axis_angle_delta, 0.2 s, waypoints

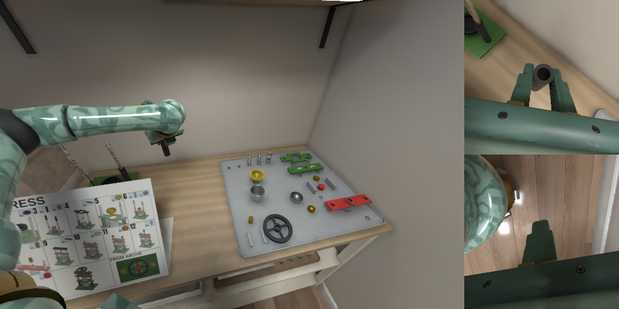R 151 -289 466, 20 -5 -98, 66 -73 17, 0. L 525 453 1089, 35 61 -71, 87 -49 0, 23. Base. Head 20 38. Camera 137 30 1416, 74 27 -61, 34 -94 0

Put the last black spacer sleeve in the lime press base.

right position: 0.0 0.0 0.0
left position: -3.0 4.7 1.7; rotation: 0.10 0.04 0.99 4.5; gripper: 2.1
base: 0.0 0.0 0.0
